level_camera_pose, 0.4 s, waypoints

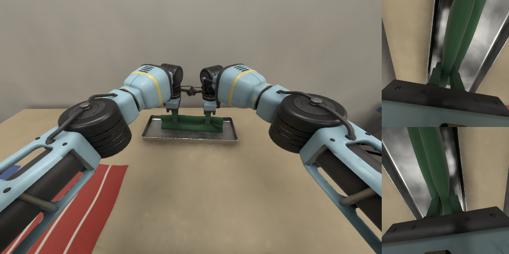R 78 390 469, 0 100 1, 5 -1 100, 21. L -73 387 480, 0 100 1, -7 1 -100, 21. Base. Head 0 43. Camera 1288, 0 68 73, 100 0 0
R520598367500600501505499600021 L482597370500600501493501400021 B500500500 E500500

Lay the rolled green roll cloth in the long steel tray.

R520597367500600500504500600031 L482597370500600501494501400031 E500501
